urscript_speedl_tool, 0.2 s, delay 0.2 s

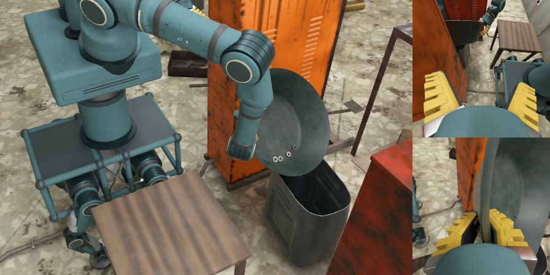R 130 936 999, 14 55 82, 92 -37 9, 3. L -52 730 1325, 33 65 -69, -91 3 -41, 87. Camera 1490, 0 69 73, 100 0 0

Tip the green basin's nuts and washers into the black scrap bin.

speedl(in_tool([0.012, 0.072, 0.026, -0.07, 0.52, 0.39]), a=5) # right
rq_move(255) # right
speedl(in_tool([0.000, 0.000, 0.000, 0.00, 0.00, 0.00]), a=5) # left
rq_move(1) # left
